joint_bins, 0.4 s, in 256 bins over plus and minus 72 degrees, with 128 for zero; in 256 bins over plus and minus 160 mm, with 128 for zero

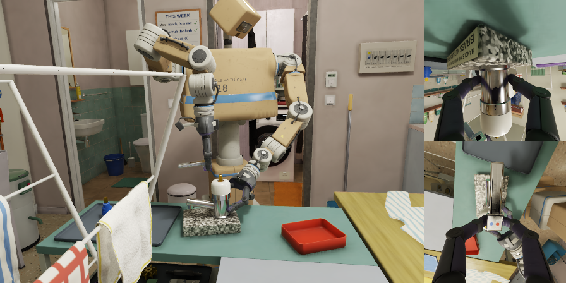R joints 108 13 -124 79 -62 22 -17, 460 -185 196, 1 3 -100, -99 11 -1, 19, tips 0 -19 146, 0 16 146. L joints 47 -5 -97 50 9 -9 -30, 479 -144 60, 54 -72 -42, 80 60 0, 44, tips 0 29 146, 0 -31 146. Torso joints 611. Base. Camera 1307 -333 448, -96 19 -21, 20 98 -3

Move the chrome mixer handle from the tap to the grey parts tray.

123 160 125 155 138 110 121 7 128 128 128 128 128 128 128 128 128 128 128 128 128 59 128 128 128 128 128 128 128 128 128 128
